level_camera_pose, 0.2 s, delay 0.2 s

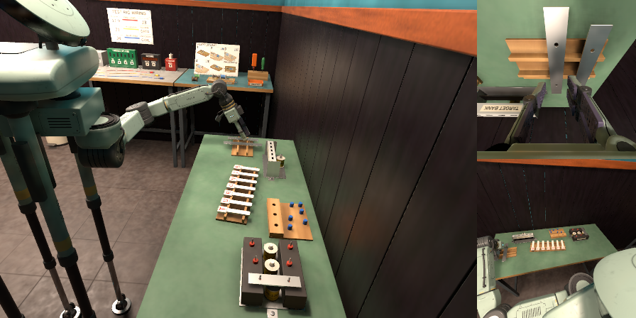R 57 536 1201, 50 87 -3, 5 1 100, 38. Base. Camera 607, 3 49 87, 100 -6 0
R514634550550587497505501600038 B500500500

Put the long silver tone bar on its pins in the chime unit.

R514636550550587498505500600038
